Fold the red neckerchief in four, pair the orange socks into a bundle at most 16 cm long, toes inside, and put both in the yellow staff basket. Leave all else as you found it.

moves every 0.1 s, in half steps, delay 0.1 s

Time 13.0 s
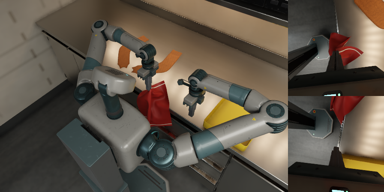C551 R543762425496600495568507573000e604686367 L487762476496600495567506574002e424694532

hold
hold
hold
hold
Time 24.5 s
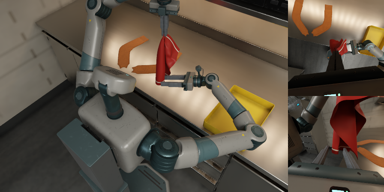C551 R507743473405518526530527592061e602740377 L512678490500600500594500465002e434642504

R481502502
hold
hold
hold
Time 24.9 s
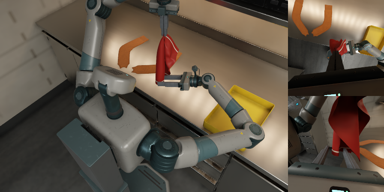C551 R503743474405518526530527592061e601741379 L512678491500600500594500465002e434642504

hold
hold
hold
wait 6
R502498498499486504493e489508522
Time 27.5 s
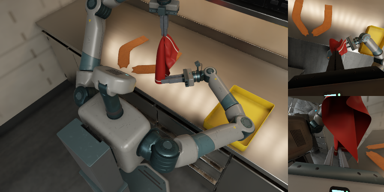C551 R506743474401510501504530595017e595744391 L512678491500600500594500465002e434642504

hold
hold
R498500498500500500495
hold
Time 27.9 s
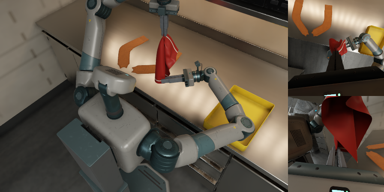C551 R506743474401510501504530595008e595745391 L512678491500600500594500465002e434642504

hold
R498498500
hold
hold
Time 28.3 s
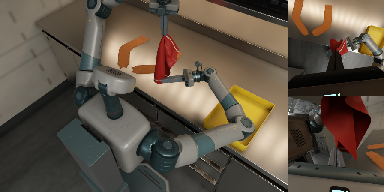C551 R506743474401510501504530595002e595745391 L512678491500600500594500465002e434642504

R498498498
hold
hold
hold
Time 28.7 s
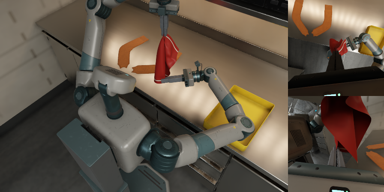C551 R506743474401510501504530595002e595745391 L512678491500600500594500465002e434642504

R498498498
hold
hold
hold
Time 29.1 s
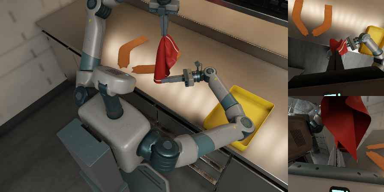C551 R506743474401510501504530595002e595745391 L512678491500600500594500465002e434642504

R511492478497502485500 L482504498500488502500
R523488458492506470500 L467510500499476504500
R531482445490508459500 L455512499499466504500
R532484441488508457500e543394449 L452514496499464504500e462498505
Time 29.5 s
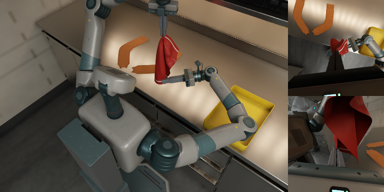C551 R507743472401514501506531595002e597740388 L511678491500600500595500469002e432642504

R532484441488508457500e534394452 L454518497499464504500e462498505
R534486444488508457500e527396455 L456524497499464506500e464500505
R534488444488508457500e521404457 L456530495499464506500
R534490442488506457500e515404458 L457536491499464506500
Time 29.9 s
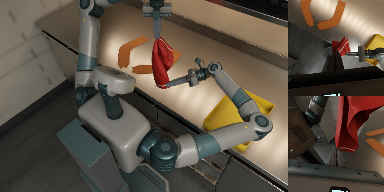C551 R513740461409542505522535591002e604721379 L502682491497600499600503493002e424641505

R534492442488506459500 L457544489499464504500
R534492442488506459500 L458552485499464504500
R534496444486508456500 L461558482497464504500
R534496444486508456500 L464566478497462504500e469512510
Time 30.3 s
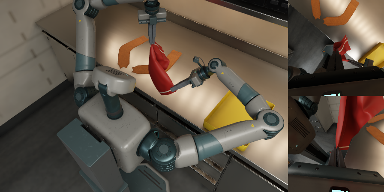C551 R519738451423564504534535587002e606705371 L495690490495600498599506515002e417642507

R534498444486508456500 L466572477497462505500e472510509
R532500441488506457500 L469576473499464506500
R532502441488506457500 L472582468499464504500
R534506444488506459500 L475588462499464504500
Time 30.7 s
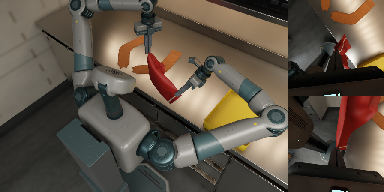C551 R525738442440580502546532583002e605691366 L489701487493600495594508534002e412644509

R531508447488508459500e484438491 L480592459499466504500e500514510
R531508449487506461500e483442493 L484594458497468504500e508510510
R529508449489506463500e482446496 L488594457497468504500e515510509
R529508449489506463500 L489594455497468504500e520510510
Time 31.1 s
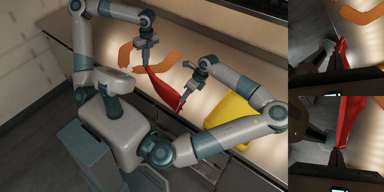C551 R531740431464593497558524578002e603680363 L485719480491599493583511555002e410646510

R528510451489506463500 L488594457499468504500e525512509
R528508453489506465500 L488588459500470502500e527510507
R519506467493504474500 L490562469500480502500
hold
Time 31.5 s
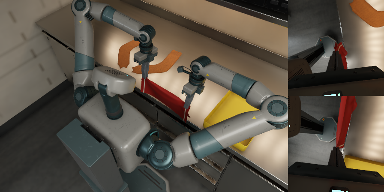C551 R536742423485599491565516574002e599672363 L483736472490599491570514570002e414648511

hold
hold
R498498498
hold
